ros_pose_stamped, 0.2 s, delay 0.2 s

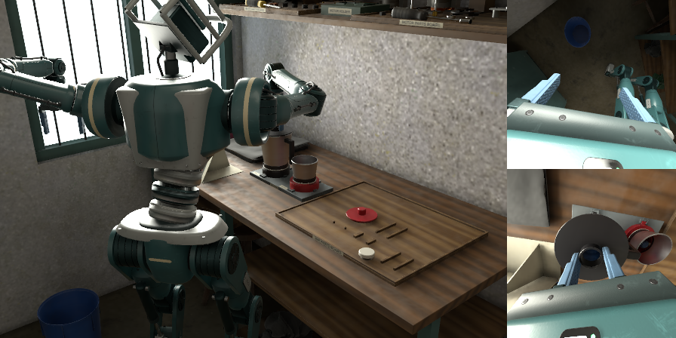R 591 -158 204, 0 0 -100, -31 -95 0, 41. L 195 476 285, -1 0 -100, 17 -99 0, 110. Base. Camera -1211 -536 779, 90 23 -38, 24 -97 -3
right_pose: {position: {x: 0.5908, y: -0.1582, z: 0.2041}, orientation: {x: -0.988, y: 0.157, z: -0.002, w: 0.000}}
right_gripper: {position: 0.0408}
left_pose: {position: {x: 0.1947, y: 0.4757, z: 0.2850}, orientation: {x: -0.996, y: -0.086, z: 0.003, w: 0.002}}
left_gripper: {position: 0.1100}
base: {forward: 0.0000, left: 0.0000, turn_left: 0.000}

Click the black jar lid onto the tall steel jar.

right_pose: {position: {x: 0.5907, y: -0.1585, z: 0.1910}, orientation: {x: -0.988, y: 0.157, z: 0.000, w: 0.002}}
right_gripper: {position: 0.0312}
left_pose: {position: {x: 0.1955, y: 0.4755, z: 0.2849}, orientation: {x: -0.996, y: -0.086, z: 0.003, w: 0.002}}
base: {forward: 0.0000, left: -0.0002, turn_left: 0.000}
